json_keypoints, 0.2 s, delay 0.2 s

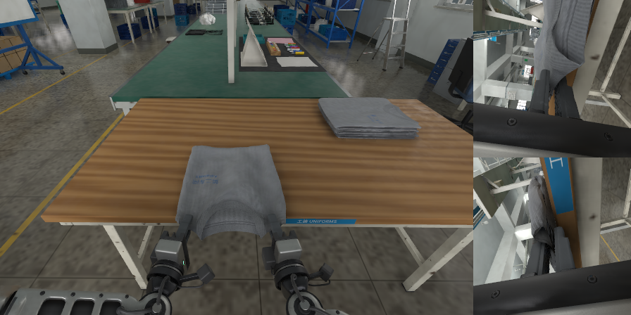R 472 -88 9, 99 14 -7, -7 0 -100, 9. L 471 121 8, 99 -14 -7, -7 1 -100, 9. Base. Head 0 38. Camera 126 0 481, 79 0 -61, 0 -100 0
{"right": {"points": [353.2, -105.2, 17.4, 472.6, -88.1, 23.4, 470.7, -88.3, -5.1]}, "left": {"points": [352.5, 137.9, 16.6, 469.9, 121.5, -6.6, 472.0, 121.1, 22.1]}, "base": [0.0, 0.0, 0.000], "head": [0.000, 0.662]}

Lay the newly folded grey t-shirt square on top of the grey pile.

{"right": {"points": [355.9, -105.0, 43.4, 475.4, -87.8, 44.3, 472.7, -88.3, 17.6]}, "left": {"points": [355.2, 137.8, 42.8, 471.8, 121.5, 15.9, 474.8, 121.1, 44.3]}, "head": [0.000, 0.663]}
